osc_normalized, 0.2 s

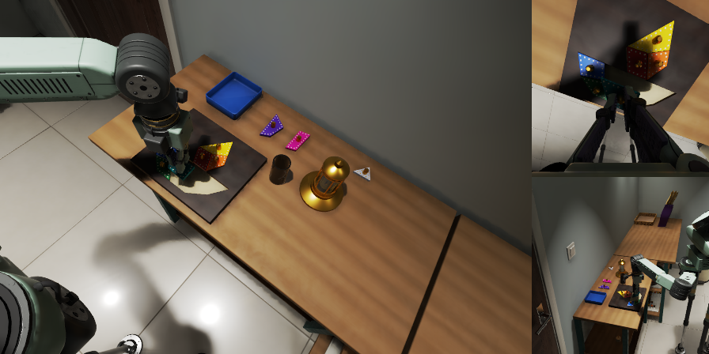R 574 -27 78, 1 0 -100, -1 -100 0, 10. Base. Camera 304 -237 603, 48 2 -88, 23 -97 10

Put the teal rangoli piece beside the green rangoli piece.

[-0.063, -0.012, -0.087, 0.006, 0.008, 0.067, 0.89, 0.000, 0.000, 0.000]
